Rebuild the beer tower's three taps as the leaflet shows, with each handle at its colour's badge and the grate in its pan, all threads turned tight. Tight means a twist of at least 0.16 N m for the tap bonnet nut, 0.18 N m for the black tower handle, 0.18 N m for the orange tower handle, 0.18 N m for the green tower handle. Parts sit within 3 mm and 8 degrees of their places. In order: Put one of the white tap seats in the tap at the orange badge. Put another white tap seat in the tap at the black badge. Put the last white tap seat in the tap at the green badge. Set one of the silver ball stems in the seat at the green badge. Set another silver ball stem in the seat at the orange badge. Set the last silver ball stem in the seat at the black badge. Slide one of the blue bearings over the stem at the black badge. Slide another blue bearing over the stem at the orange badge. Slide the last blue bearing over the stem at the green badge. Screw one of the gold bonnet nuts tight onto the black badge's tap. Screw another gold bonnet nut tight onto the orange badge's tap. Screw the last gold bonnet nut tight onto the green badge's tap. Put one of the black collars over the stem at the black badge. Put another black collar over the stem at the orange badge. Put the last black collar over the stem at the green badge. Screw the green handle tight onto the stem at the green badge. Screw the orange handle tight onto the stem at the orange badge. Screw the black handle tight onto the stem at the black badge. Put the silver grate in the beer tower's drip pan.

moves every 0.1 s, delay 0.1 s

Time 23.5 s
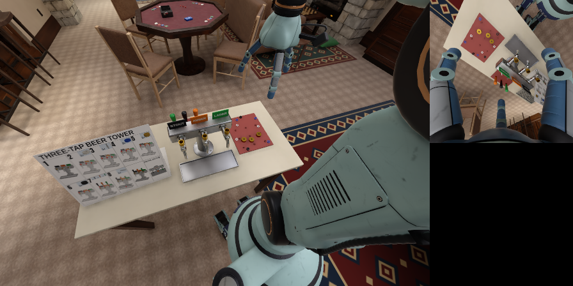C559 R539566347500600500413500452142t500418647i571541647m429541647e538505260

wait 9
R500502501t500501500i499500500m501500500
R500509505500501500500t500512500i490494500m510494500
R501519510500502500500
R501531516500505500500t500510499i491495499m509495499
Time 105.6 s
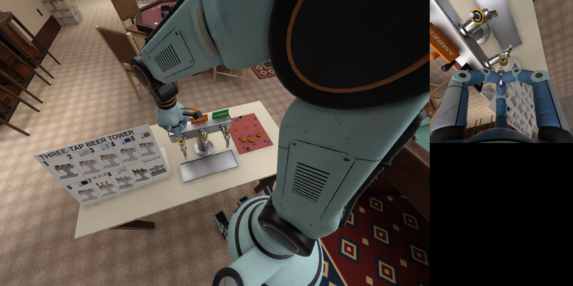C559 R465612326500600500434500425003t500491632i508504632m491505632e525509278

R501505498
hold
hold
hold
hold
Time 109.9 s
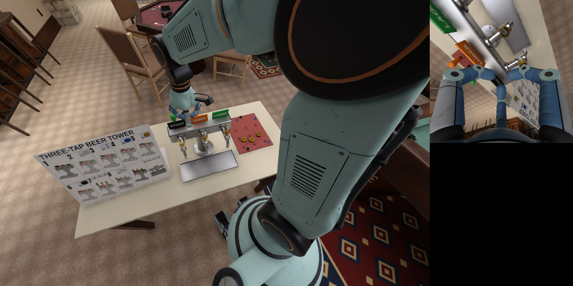C559 R475606342499600500426499433025t500480633i518510633m482510632e527510281

R521508551501511499500
R524511549501512500500
R528515548501512500500
R532518543501512500500
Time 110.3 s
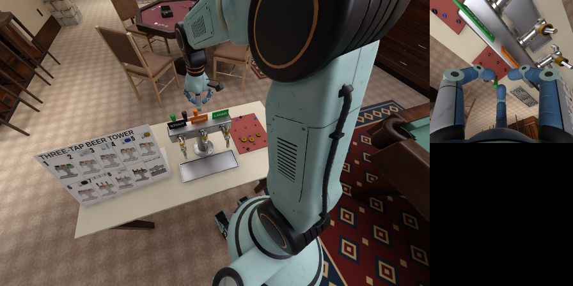C559 R485609364499600499416499446025t500480633i518510633m482510632e524515293

R536520539501512499500
R538522533501512499500
R541525530501513500500
R542527526501513500500
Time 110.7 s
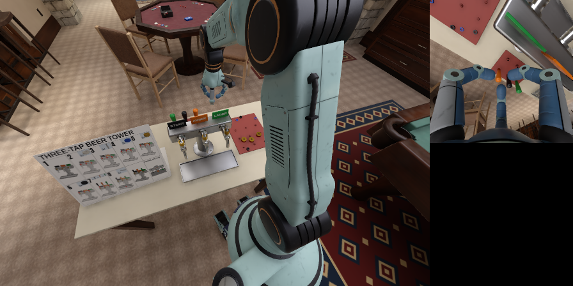C559 R500617381500600500408500462025t500480633i518510633m482510632e526521305

R542528523501512499500
R540532522500512499500
R538536522500512500500
R534539521501512500500
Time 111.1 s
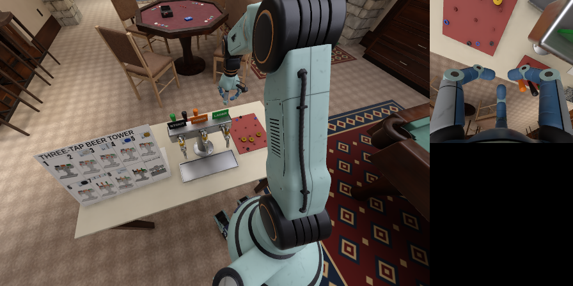C559 R518630391500600499402500480025t500480633i518510633m482510632e531528315

R531542520501512499500
R525546519501511499500
R520549517501510500500
R514550513501509500500
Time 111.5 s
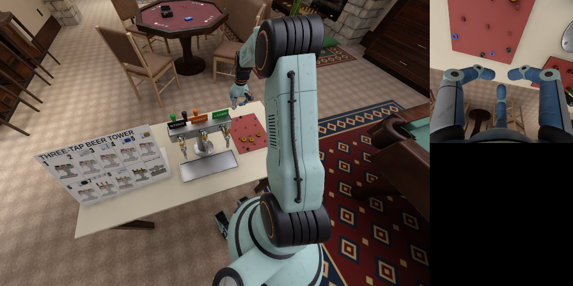C559 R532648400500600500400500497025t500480633i518510633m482510632e535539327

R509550508501508500500
R503540504501506500500
R500527501501504500500
R500514501
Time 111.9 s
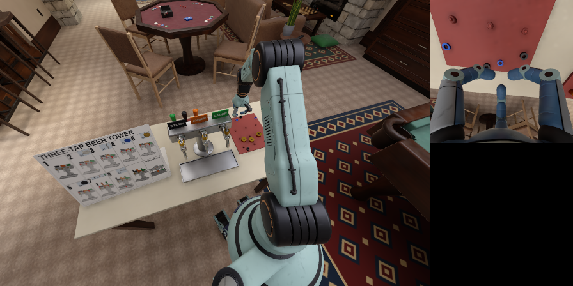C559 R536669404499600500400499509025t500480633i518510633m482510632e537552336

R500507500
hold
hold
hold
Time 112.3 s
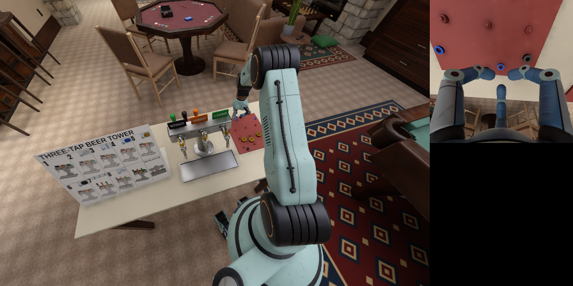C559 R536673405499600501401499511025t500480633i518510633m482510632e537555337

R500509500499500499500
R501519501
R501523501
R500520500
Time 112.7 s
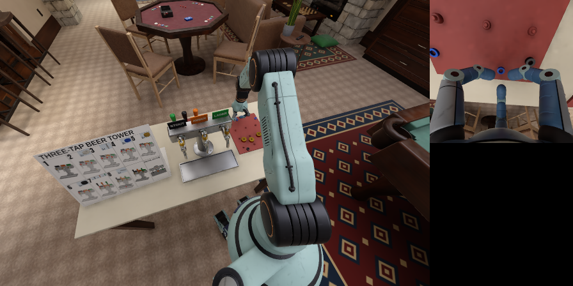C559 R537678405500600500401500511025t500480633i518510633m482510632e537558339

R500514499
R500508500
hold
R500501500
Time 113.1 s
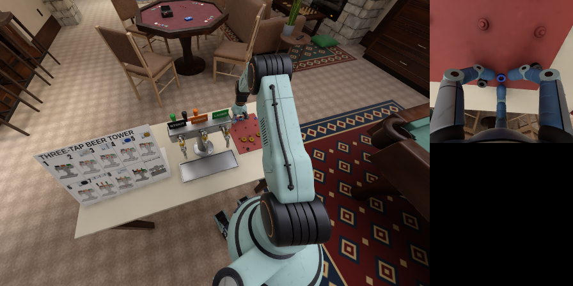C559 R537683405500600500401500511025t500480633i518510633m482510632e537562341

Rt500505500i496497500m504498501
hold
Rt500505500i496497500m504498500
Rt500504500i496498500m505497500
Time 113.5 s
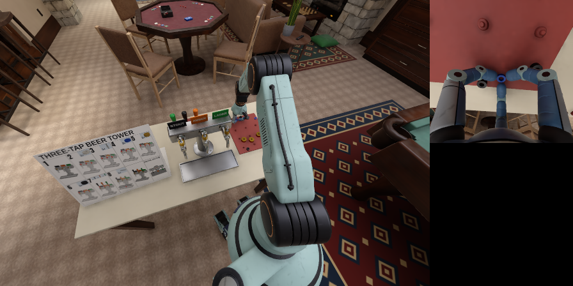C559 R537683405500600500401500511018t500484633i515508633m485509633e537562341

Rt500504500i496498500m505497500
Rt500504500i496498500
Rt500500499i499500499m501499499
Rt500502498i497498497m503498497
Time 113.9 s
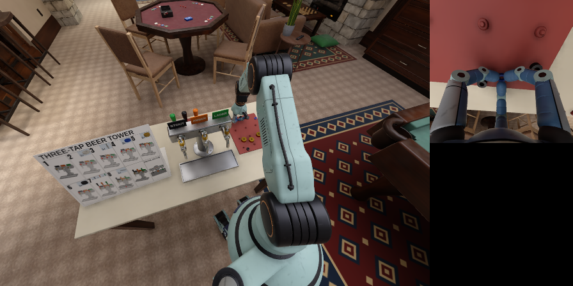C559 R537683405500600500401500511011t500488633i512507633m488507634e537562341

Rt500503497i495497496m505497496
hold
Rt500502499i496498498m504498498
Ri497498498m503499498
hold
R500500500
R500494500
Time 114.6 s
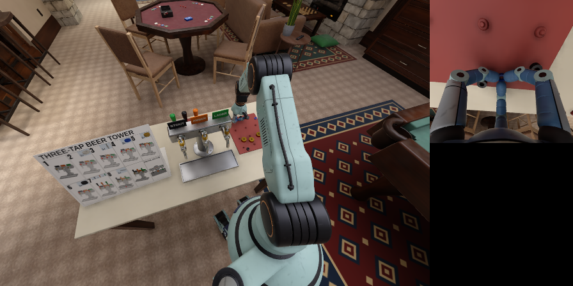C559 R537683405500600500401500511010t500487632i512507632m489506633e537562341

R500486500
R499473499
R498463499500501500500
R496454497
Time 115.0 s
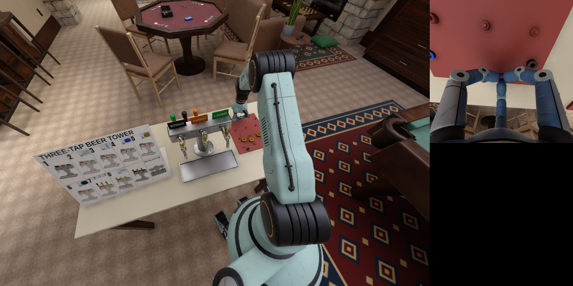C559 R537677404500600500401500511010t500487633i512506632m489507632e537557339

R494451493
R491449490500501500500
R489450487i496498498m503498498
R486453484499501500500t500503498i496498497m504498497
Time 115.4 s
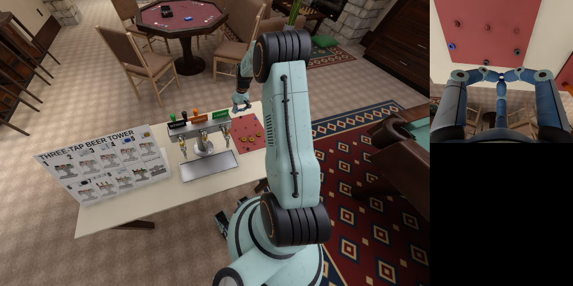C559 R534656402500600501401500512010t500487633i512506632m489507632e536544330

R483455481499501500500
R479457477
R476460474499501500500
R474464472
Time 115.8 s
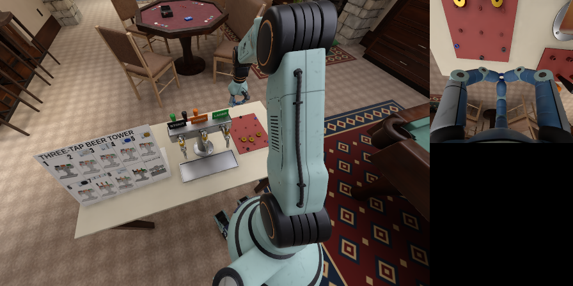C559 R527636394500600501401500514010t500487632i512506632m489507632e533530318

R473468470499501500500
R471470467499502501500
R470473466
R468476465499501500500
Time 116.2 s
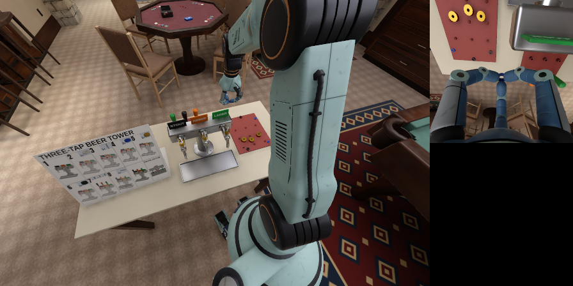C559 R515622381500600501401500516010t500487633i512506632m489507632e530520304

R467479464
R467483463499501500500
R466485463
R465488462499501501500
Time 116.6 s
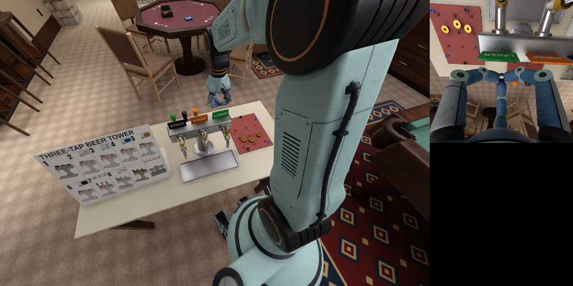C559 R501613365501600500402501517010t500487632i512506632m489507632e529513291

R465491461499502501500
R464493461
R464496461
R465500461499501500500
